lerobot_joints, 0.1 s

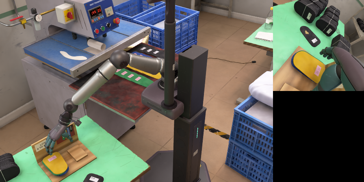R joints -74 62 -8 64 40 23 -46, 263 671 134, 0 -1 -100, 8 100 -1, 96, tips 15 -18 120, 21 111 121, 3 112 122, -13 112 119, -28 110 98. Torso joints 723. Base. Camera -865 1188 1296, 58 -57 -58, -72 -69 -5
{"j1.pos": -73.6, "j2.pos": 61.5, "j3.pos": -7.7, "j4.pos": 64.1, "j5.pos": 39.9, "j6.pos": 23.0, "j7.pos": -46.4, "grip.pos": 100, "thumb_x.pos": 15.4, "thumb_y.pos": -17.8, "thumb_z.pos": 120.2, "index_x.pos": 21.1, "index_y.pos": 111.5, "index_z.pos": 120.7, "middle_x.pos": 3.5, "middle_y.pos": 112.2, "middle_z.pos": 122.5, "ring_x.pos": -12.8, "ring_y.pos": 112.0, "ring_z.pos": 118.7, "little_x.pos": -28.5, "little_y.pos": 109.8, "little_z.pos": 98.3, "t1.pos": 722.9, "forward.pos": 0.0, "left.pos": 0.0, "turn_left.pos": 0.0}

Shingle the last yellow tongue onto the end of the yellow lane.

{"j1.pos": -73.0, "j2.pos": 64.2, "j3.pos": -6.4, "j4.pos": 63.5, "j5.pos": 41.5, "j6.pos": 20.2, "j7.pos": -48.2, "grip.pos": 100, "thumb_x.pos": 14.7, "thumb_y.pos": -17.4, "thumb_z.pos": 120.5, "index_x.pos": 21.0, "index_y.pos": 112.0, "index_z.pos": 121.2, "middle_x.pos": 3.5, "middle_y.pos": 112.4, "middle_z.pos": 122.5, "ring_x.pos": -12.7, "ring_y.pos": 111.2, "ring_z.pos": 118.3, "little_x.pos": -28.0, "little_y.pos": 109.0, "little_z.pos": 98.1, "t1.pos": 722.8, "forward.pos": 0.0, "left.pos": -0.1, "turn_left.pos": 0.0}
